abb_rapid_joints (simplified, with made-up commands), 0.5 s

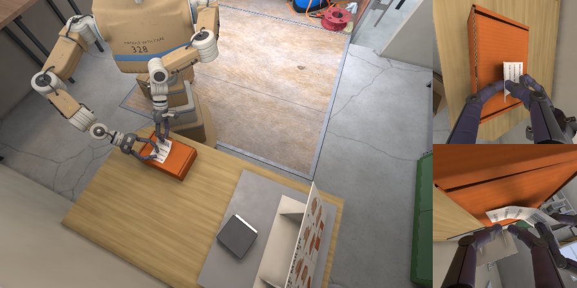R joints 84 33 -98 75 -25 18 8, 562 -87 969, 32 75 -58, -74 58 34, 9, tips 0 -13 146, 0 12 146. L joints 99 -7 -100 77 -66 -22 -39, 507 -40 982, 55 -19 -81, 67 -47 57, 0, tips 0 6 145, 0 -6 146. Torso joints 518. Base. Camera 1003 132 1833, -44 6 -90, 21 98 -4
T_ROB_R: MoveAbsJ [84.2,32.5,-98.1,75.2,-25.4,17.6,8.0], v10, fine, tool0;
T_ROB_R: g_MoveTo 8.7;
T_ROB_R: Set_thumb [0.0,-13.0,145.8];
T_ROB_R: Set_index [0.0,12.3,146.2];
T_ROB_L: MoveAbsJ [99.1,-7.1,-99.6,77.3,-65.9,-22.5,-39.3], v10, fine, tool0;
T_ROB_L: g_MoveTo 0.0;
T_ROB_L: Set_thumb [0.0,5.9,145.1];
T_ROB_L: Set_index [0.0,-5.6,145.6];
Set_torso [517.6];
Set_base [0.0,0.0,0.0];

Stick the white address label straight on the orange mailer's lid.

T_ROB_R: MoveAbsJ [86.8,28.3,-100.6,69.2,-30.2,21.9,7.7], v50, fine, tool0;
T_ROB_R: g_MoveTo 9.1;
T_ROB_R: Set_thumb [0.0,-13.2,145.9];
T_ROB_R: Set_index [0.0,12.6,146.3];
T_ROB_L: Set_thumb [0.0,-5.9,139.1];
T_ROB_L: Set_index [0.0,10.5,137.5];
Set_base [0.0,-0.1,0.0];
